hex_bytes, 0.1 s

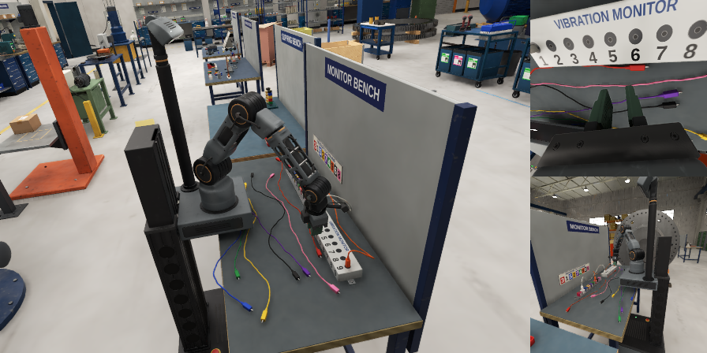R 116 744 922, -2 98 20, 24 20 -95, 24. Base. Camera 853, -4 49 87, 100 8 0

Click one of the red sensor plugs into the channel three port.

7ED8AF8628347FD840BFA800800800
